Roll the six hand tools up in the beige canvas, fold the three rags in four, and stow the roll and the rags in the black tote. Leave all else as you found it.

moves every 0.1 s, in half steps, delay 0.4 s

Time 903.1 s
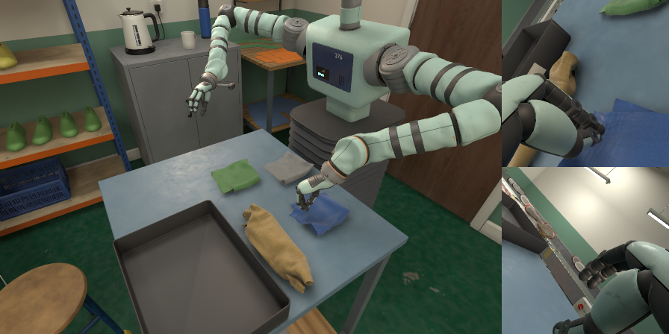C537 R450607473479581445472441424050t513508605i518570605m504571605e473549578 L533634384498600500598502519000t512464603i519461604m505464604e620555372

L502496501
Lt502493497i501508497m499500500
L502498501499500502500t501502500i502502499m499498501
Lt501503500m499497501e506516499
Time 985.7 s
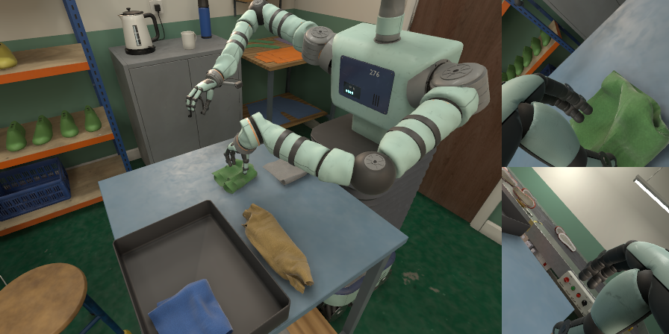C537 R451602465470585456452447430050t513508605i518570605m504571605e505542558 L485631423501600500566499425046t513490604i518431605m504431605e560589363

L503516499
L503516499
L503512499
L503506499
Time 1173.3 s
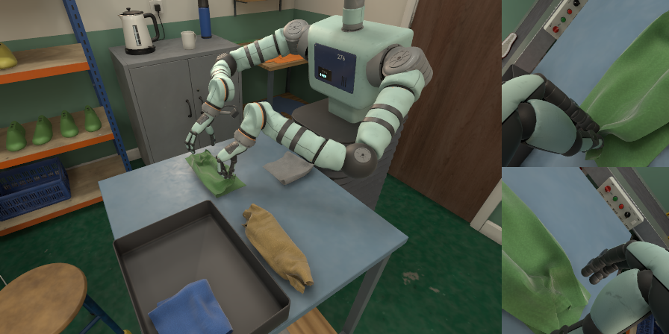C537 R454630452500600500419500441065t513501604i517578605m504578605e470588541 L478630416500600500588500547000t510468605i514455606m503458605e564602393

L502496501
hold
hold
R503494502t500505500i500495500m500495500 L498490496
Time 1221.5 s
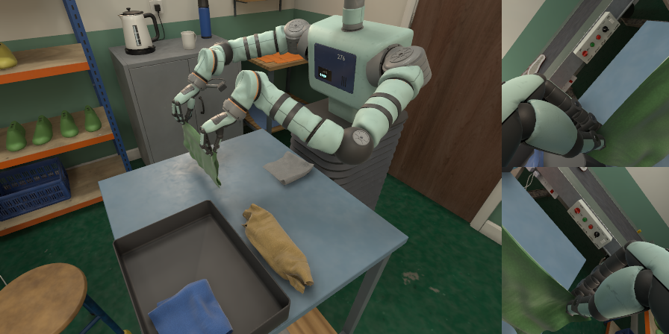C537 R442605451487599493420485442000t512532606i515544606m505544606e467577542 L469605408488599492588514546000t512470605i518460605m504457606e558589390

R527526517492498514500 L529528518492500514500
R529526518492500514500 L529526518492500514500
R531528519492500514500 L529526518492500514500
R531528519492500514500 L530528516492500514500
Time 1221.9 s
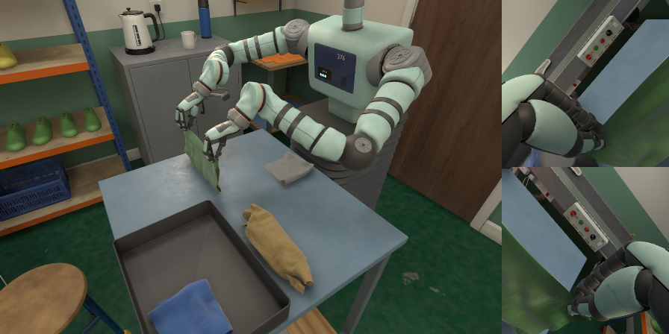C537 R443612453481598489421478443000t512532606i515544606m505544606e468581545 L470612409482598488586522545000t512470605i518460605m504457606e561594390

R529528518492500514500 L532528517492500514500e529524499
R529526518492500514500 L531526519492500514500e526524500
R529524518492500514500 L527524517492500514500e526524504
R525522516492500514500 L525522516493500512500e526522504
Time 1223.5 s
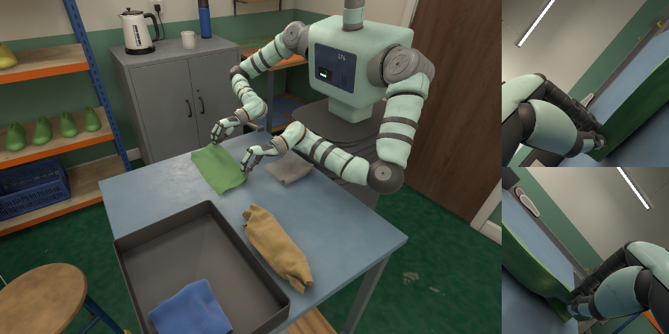C537 R464635466446578467438437453000t512532606i515544606m505544606e483606563 L491635423446578467570563535000t512470605i518460605m504457606e585616393

hold
hold
R502494501 L503494499
R502492501t503521491i501488495m499494496 L501492498t503480492i498511495m500504497
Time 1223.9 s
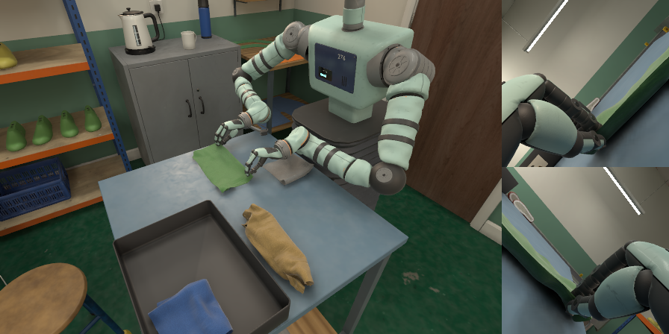C537 R466637467443574465441433454000t512532606i515544606m505543606e485609565 L494637424443574465567567533000t512470605i518460605m504457606e587618394

R502490501t502505497i502502499m499505499 L501490498t502495497i500496500m499494499
R502490501t501489499i502516501m499516500 L502490501t501509499i500483502m500485500
R502490501t501485499i502517500m499516500 L502490501t500513499i498479501m500484500
R502490501t500485500i501515500m500513500 L502490501t500514500i498482499m500488500
Rt500492500i501506499m500505500 Lt500507500i499492499
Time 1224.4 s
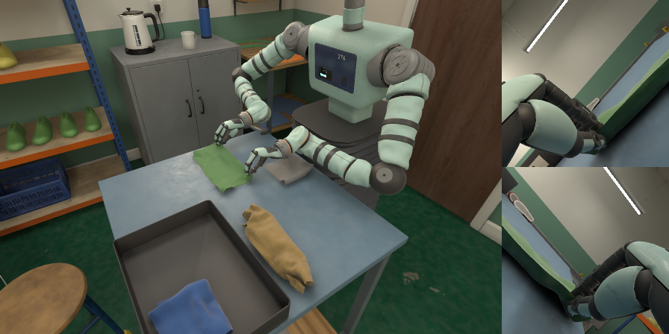C537 R466636467443575465441434454000t512532606i515544606m504544606e485609565 L494636424443575465567566533000t513470605i520460605m504456606e587618394

L503496499
R499498509 L508498495
R497498517 L514498490
R497496520 L517496487
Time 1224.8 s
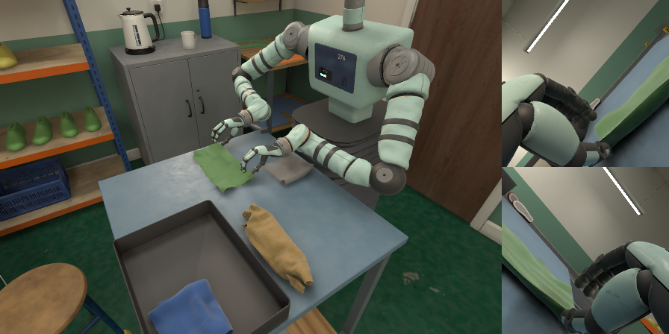C537 R466635467443575465441433454030t513519605i518561606m504561605e485609565 L494635424443575465567567533029t513481604i518439605m503439605e587618394

R497496520 L517496487
R495498520e495484516 L517498487
R496498518e495484516 L517498487
R496496518e498488515 L516498486
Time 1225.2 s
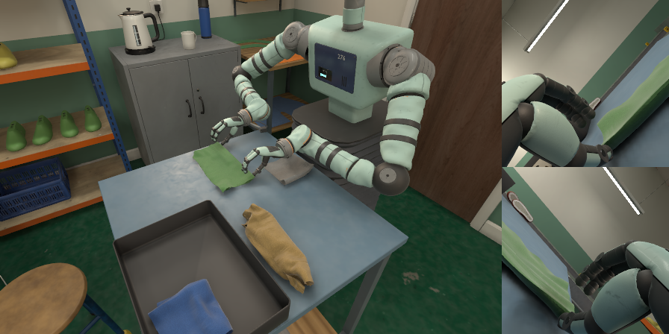C537 R466635470443575465441434454032t513517605i518561605m504561606e485608567 L495635423443575465567566533031t513483604i518438605m503438605e589617393

R497496520e499490516 L515496488
Re499494509
hold
L503498499
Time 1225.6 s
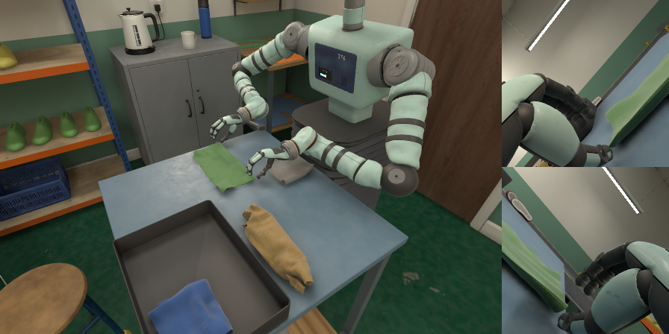C537 R464635474443575465441433454032t513517605i518561605m504561606e485604572 L499635419443575465567566533031t513483604i518438605m503438605e594616390

hold
R502496501t500498500i500502500m500503500 Lt500503500i500498500m500498500
R499492502501496498500t500493500i500507500m500508500 L499494497501504498500t500507500i500493500m500493500
R496488502502490497500 L497488493502508497500t500507500
R493484500504484493500 L493482489504514493500e494458468
R491478499506478490500 L490478486508518491500e493442458
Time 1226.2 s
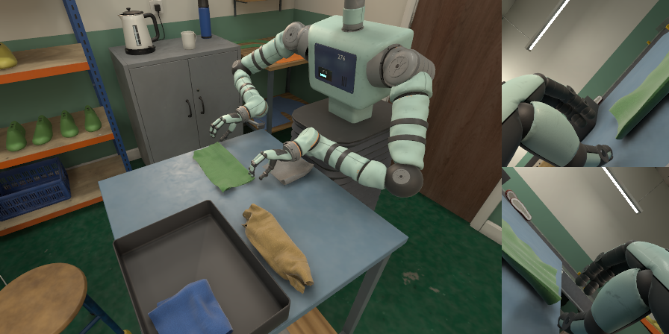C537 R464635476443575465441434454032t513517605i518561605m504561606e485604573 L500635418443575465567566533031t513483604i518438605m503438605e595615389

R491474499506474487500 L489474484509522489500
R490472501508472486500 L487474483508526486500
R492474497510472487500 L485474486507528485500
R497478493509470489500 L483476489506528487500
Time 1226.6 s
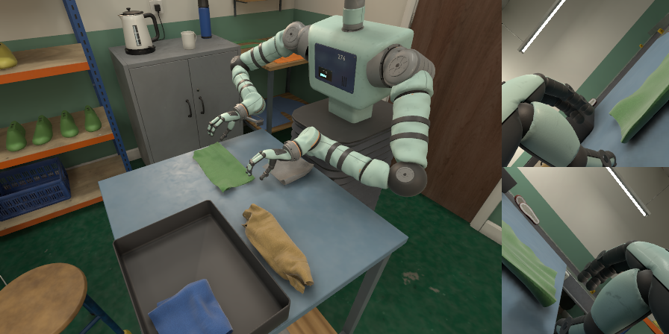C537 R463633476448577462442436449045t512511605i518568605m504569606e482598576 L499633417444577470571564530044t513489604i518432605m503432605e595610385

R499482490510470492500 L479480496504530486500
R504486486513470494500 L475484503500530486500
R508488484513470494500 L471488508499530487500
R509490482513472494500 L471488508499530487500
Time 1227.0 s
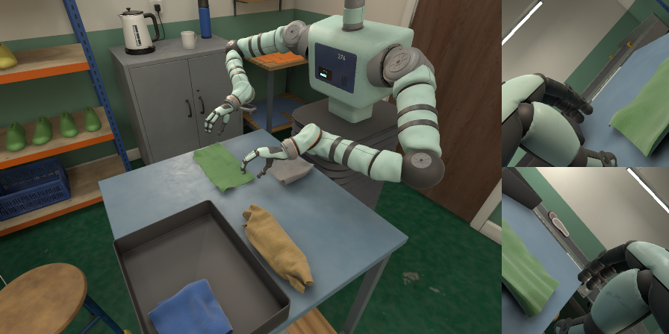C537 R461628475464584459449445434046t512510605i518568605m504569606e478582579 L496628414447584485581555519046t513490604i518432605m503431605e594595376

R510490480514472497500 L470488510498532485500
R510490480514470497500 L470488510498532485500
R510490480514470497500 L470488510499530487500e446424507
R510490480514470497500 L469490511499530487500e439416514
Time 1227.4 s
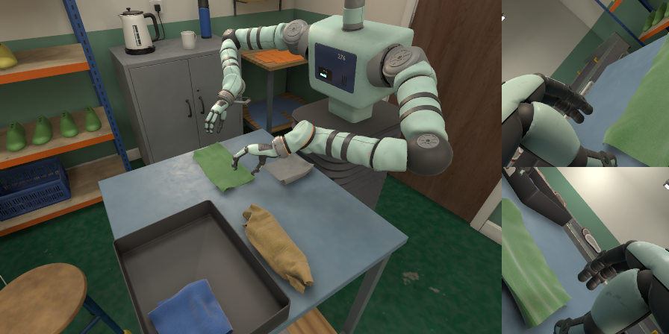C537 R462626472478589460463454419046t512510605i518568605m504569606e475572578 L490626414454589496589546500046t513490604i518432605m503431605e590582372

R510490480515470495500 L471490513498532485500
R511492479515472495500 L473492514498532485500
R511492479514472497500 L470492514499530487500
R513494480513472499500 L469492511496528488500
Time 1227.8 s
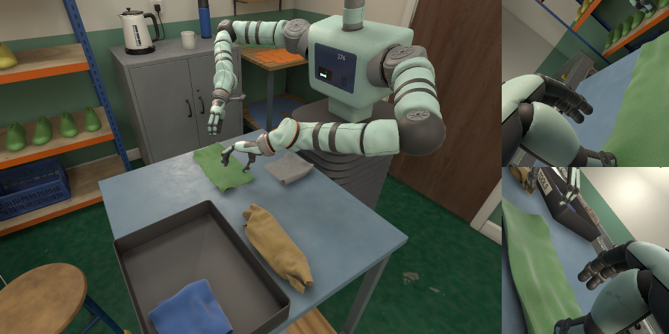C537 R464625468489593466481464409046t512510605i518568605m504569606e471561571 L483624416464593505591536478046t513490604i518432605m503431605e580568372

R516498475514470500500 L471494513493528489500
R521504471516470501500 L473500521491530488500
R525510464514470504500 L475512529490530486500
R529516461516470505500 L476520535490530486500e444526567
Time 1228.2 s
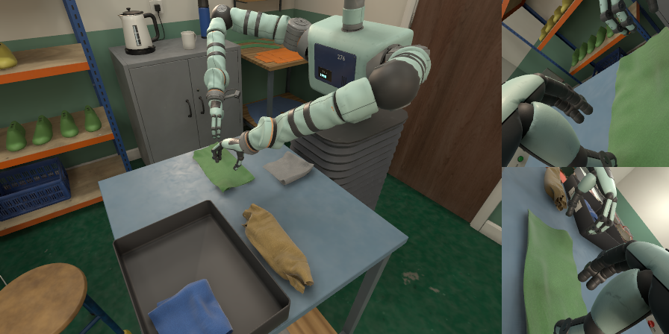C537 R467624463499597474501474403046t512510605i518568605m504569606e469545557 L477624419476596511586526456046t513490604i518432605m503431605e562545382

R532518461516470505500e520492404 L476524539490530489500e454540554
R530518460513472506500 L477524537489528491500e458546552
R528518463511474505500 L478520536491526492500e466550543
R525512468511478505500 L481514531493522493500e474550534
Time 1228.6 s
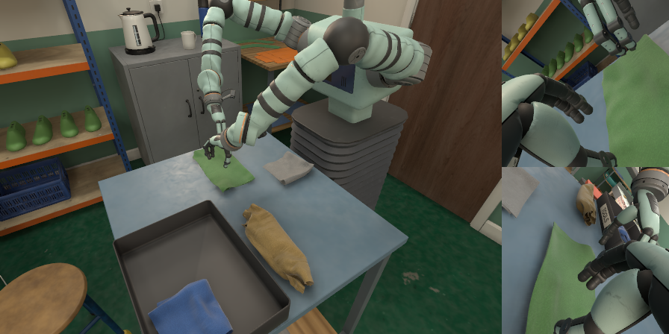C537 R470625457503599484524484404046t512510605i518568605m504569606e471533536 L470624424487599509576516436046t513490604i518432605m503431605e544534404

R519508477508484503500 L488512523494516494500e482544524
R514504485505488503500 L493506515495512497500e488536516
R509502494 L499502509
hold
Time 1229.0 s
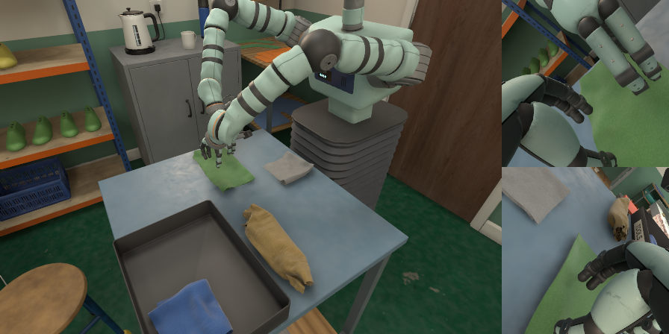C537 R476630449501600495545495411046t512510605i518568605m504569606e476532517 L464630431497600503560504420046t513490604i518432605m503431605e535542415

hold
hold
hold
hold
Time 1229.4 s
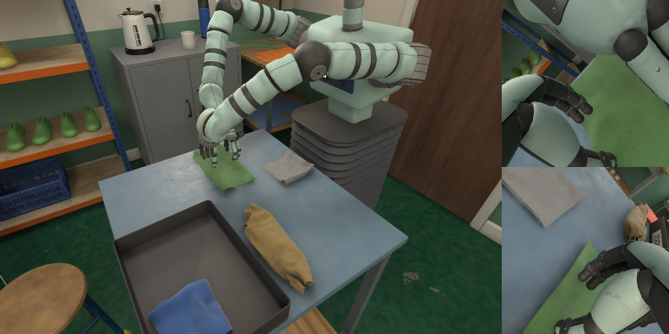C537 R479632445500600500553500415046t512510605i518568605m504569606e479533509 L462632435500600500553500415046t513490604i518432605m503431605e533548419

hold
L504496500
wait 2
R503504502 L504504500
R502512504 L504512500
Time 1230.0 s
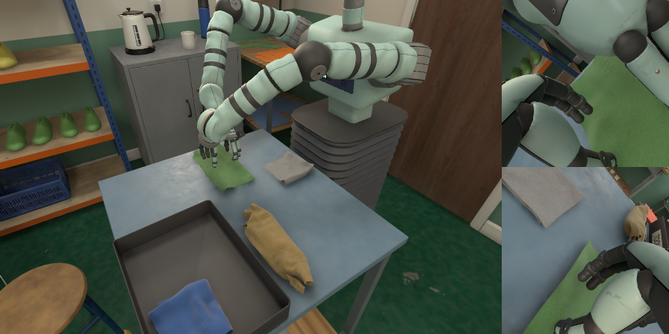C537 R479632445500600500553500415046t512510605i518568605m504569606e479533509 L462632435500600500553500415046t513490604i518432605m503431605e533548419

R502518504 L503516502
R502518504 L505516503e500526493
R503516502 L506516501e501528487
R504512500 L504512500
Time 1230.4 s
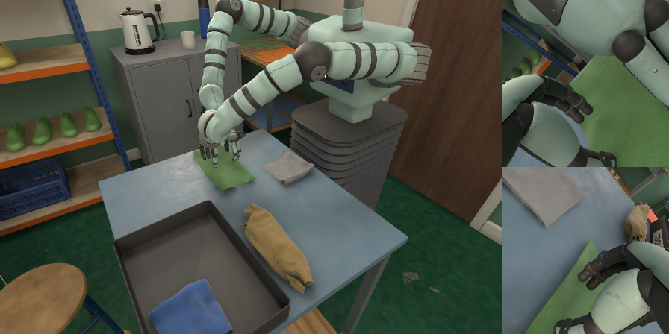C537 R479633445500600500553500415046t512510605i518568605m504569606e479534509 L462634435500600500553500415046t513490604i518432605m503431605e533549418

R502512501 L503512499
R502510501 L502508501
L503504502
R502500501
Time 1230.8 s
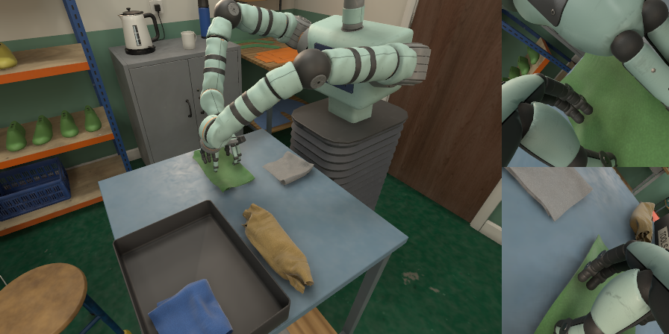C537 R479638446500600500553500415046t512510605i518568605m504569606e478537509 L462638435500600500553500415046t513490604i518432605m503431605e533553417

hold
R502500501
Rt500504500i500497500m500497500 Lt500496500i500503500m500502501
Rt500506500i500495500m500495500 Lt500494500i500505500m500504501
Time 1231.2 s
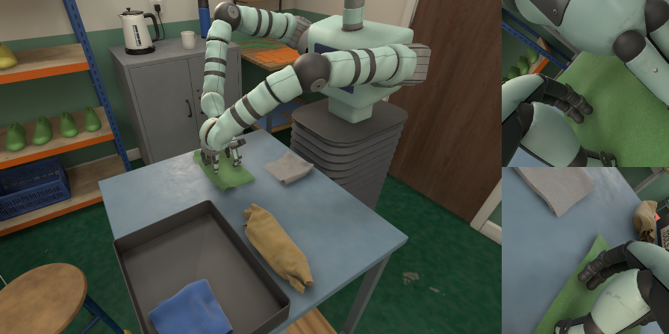C537 R479639446499600500553500415046t512510605i518568605m503569605e477539509 L462639435500600500553500415046t513490604i518432605m503432605e533554417

Rt500506500 Li500505500m500505500
Rt500505500i500495500m500495500 Lt500495500i500505500m500505500
Rt500505500i500495500m500495500 Lt500496500i500505500m500505500
Rm500495500 Lt500496500i500505500m500504500
Rt500505500i500496500m500495500 Lt500496500i500505500m500504500
Rt500505500i500496500m500495500 Lt500496500i500505500m500504500
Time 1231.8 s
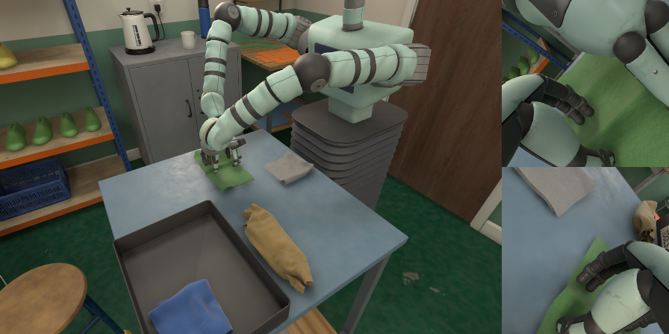C537 R479639446500600500553500415039t512514605i518564605m504565605e477539509 L462639435500600500553500415038t513486604i518435605m503435605e533554417

Rt500505500i500496500m500495500 Lt500495500i500506500m500504501
Rt500506500i500496500m500495500 Lt500495500i500506500m500504501
Rt500506499i500496500m500495500 Lt500495500i500506500m500504500
Rt500506499i500496500m500495500 Lt500495500i500507500m500505500
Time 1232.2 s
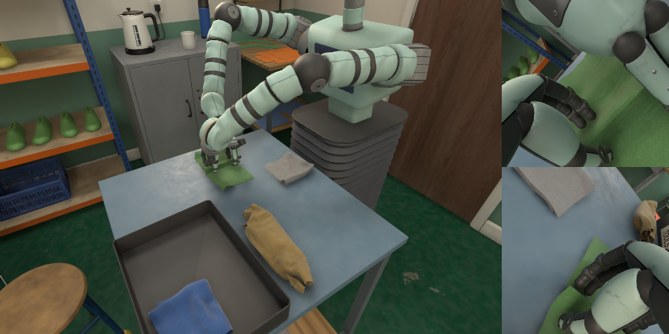C537 R479639446499600500553500415030t512517605i518559605m504560605e477539508 L462639435500600500553500415030t513483605i518441605m503440605e533554417

Rt501506500i500496500m500495500 Lt500495500i500507500m500505500
Ri500496500m500495500 Lt500494499i500507499m500505500
Rt500504500i500496500m500495500 Lt500494500i500508499m500505500
Rt500506500i500495500m500495500 Lt500494500i500508499m500505500
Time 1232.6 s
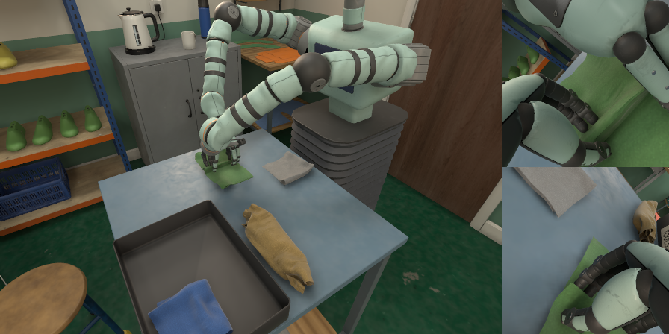C537 R479639446499600500553500415019t512523605i518554605m504554605e477539508 L462639435500600500553500415020t513479605i518447606m503445605e533554417

Rt500507500i500495500m500494500 Lt500499500i499502499m500505500
Rt501505499i500494500m500494499 Li499501499m500505500
Rt501503499i500494499m500493499 Li499501499m500506500
Ri499492498m500498499 Li500500499m500506500
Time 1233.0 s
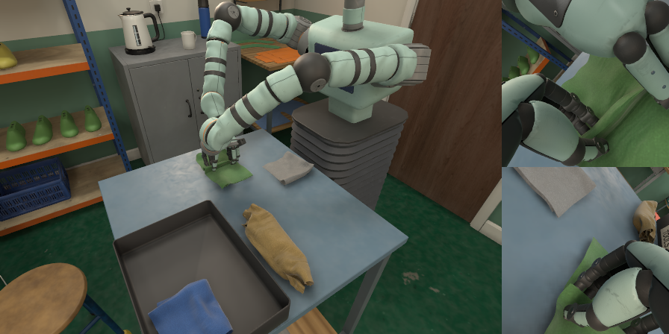C537 R479639446499600500553500415011t512526605i518549605m504549606e477539508 L462639435500600500553500415011t513475605i518452606m503451605e533554417

Rt501506499i499496499m500498499 Li500500499m500506500
Rt502517495i499492497m500495497 Lt500486496i499511496m500503498
Rt503526490i498486493m501492496 Lt501475492i498517493m501505496
Rt505531486i498482491m501490495 Lt502468486i498521489m501507494
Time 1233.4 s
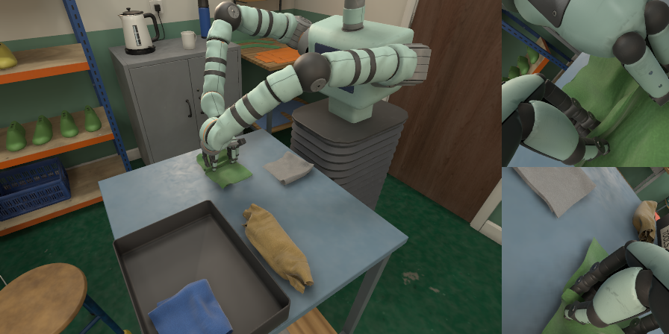C537 R479639445499600500553500415006t512527606i518545606m503545606e477539508 L462639435500600500553500415007t513476605i517455606m503457606e533554417

L503502499t502471487
Ri496484492 Lt502471487m500507496
Ri497483491m501490495
hold
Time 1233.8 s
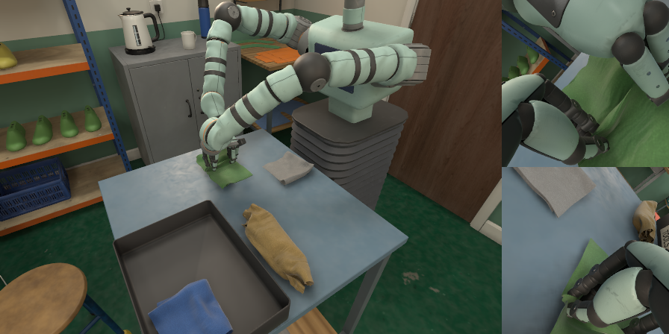C537 R479639446499600500553500415001t512530605i519542605m503544605e477539508 L462639435500600500553500415001t514474605i517461605m504460605e533554417

hold
hold
hold
hold
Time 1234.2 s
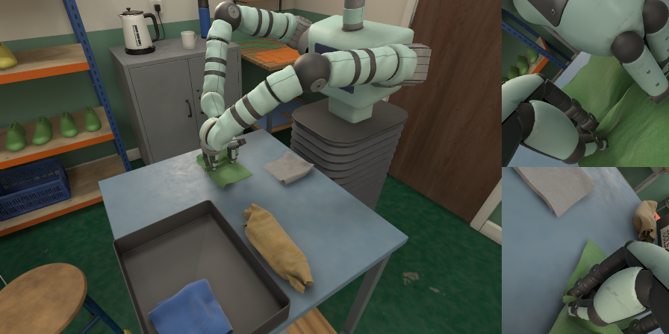C537 R479639445499600500553500415000t511531605i518542605m504544606e477539508 L463639435500600500553500415000t514472604i518460605m503460604e533554417

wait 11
Le501514494
R503500502 L502500501
hold
L503498499e501512494
R502498504
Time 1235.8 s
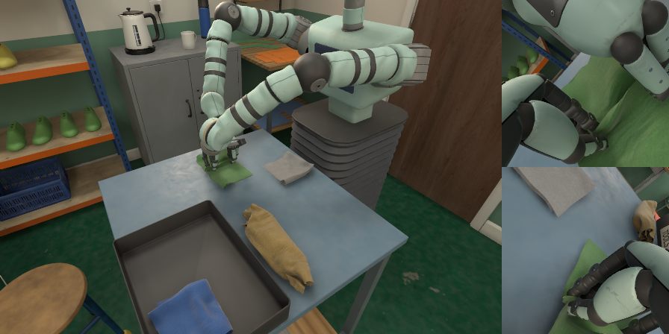C537 R479639445499600500553500415000t512531605i519542605m505544606e477539508 L463639435500600500553500415000t514472604i518460605m503460604e533554417

hold
hold
hold
hold
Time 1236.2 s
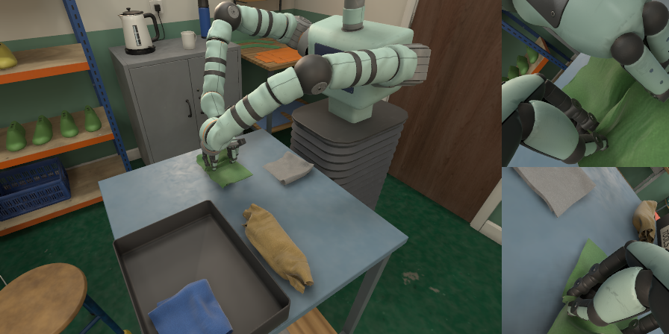C537 R479639445499600500553500415000t512531605i519542605m505544606e477538508 L462639435500600500553500415000t514472604i518460605m503460604e533555415

R503494502 L502492501
R504486500 L502484501
R504478500 L502478501e501498494
R504474500 L501474503e503498492
R504474500 L501472503e502496497
R506474499 L501472503e501494498
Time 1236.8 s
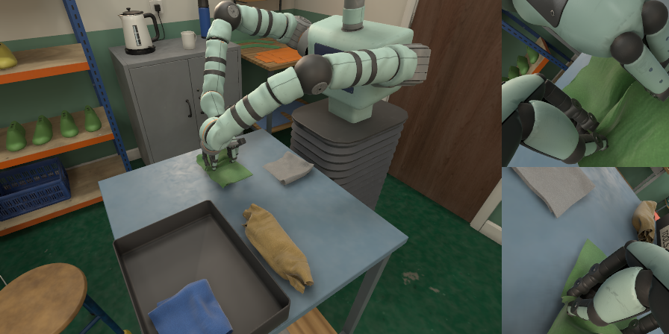C537 R479638446499600500553500415000t512531605i519542605m505544606e477538509 L462638435500600500553500415000t514472604i518460605m503460604e533555415

R504478500 L502474501e501496498
R503482499 L502480501e499502497
R503488499
hold
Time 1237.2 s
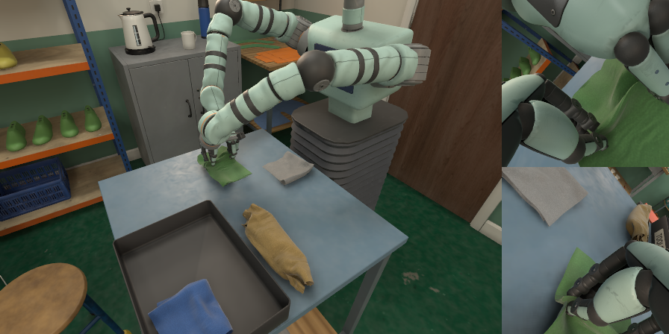C537 R479633445499600500553500415000t512531605i519542605m505543605e479534509 L462634436500600500553500415000t514472604i518460605m503460604e534552413

hold
hold
R502490504e496502507 L501488503
R502480504e494498513 L500478504
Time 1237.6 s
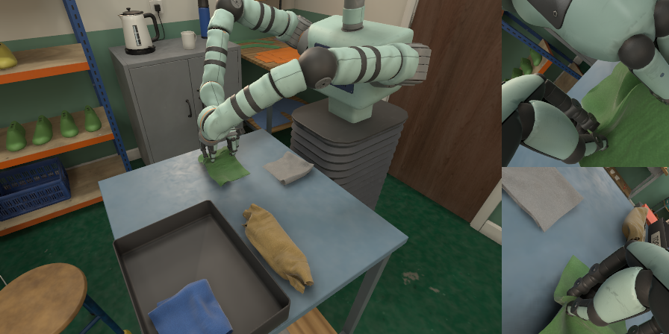C537 R480630445499600500553500415000t512531605i519542605m505543605e480531509 L462631436500600500553500415000t514472604i518460605m503460604e535550412

R501472506e498492511 L500470507
R502466508 L499464509
R501464510 L497462508
R501464510e501484513 L496462510
R500464512e499486516 L498462511502500501500
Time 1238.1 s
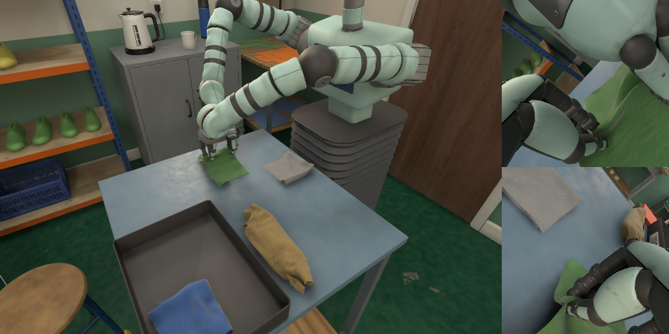C537 R479629445499600500553500415000t512531605i519542605m505543605e479531511 L462629436500600500553500415000t514472604i518460605m503460604e535549413

R500464512503500499500e501484517 L497462512
R500464514504500500500e500486519 L498464515503500502500
R499466516503500502500e501486517 L498464515
R499466516503500502500e504484517 L498462515503500502500
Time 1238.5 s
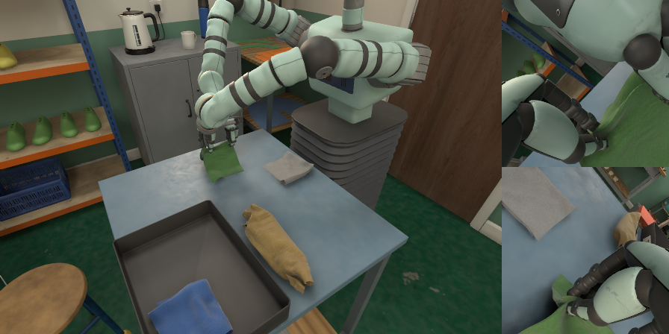C537 R479622447499600500553500415000t511531605i519542605m505543605e480526514 L461622438500600500553500415000t514472604i518460605m503460604e535544414

R499468516503500502500e501488517 L498464515505500503500
R499474513503500502500e501490513 L497472512
R501480510e499496509 L499480509
L502488504501500503500
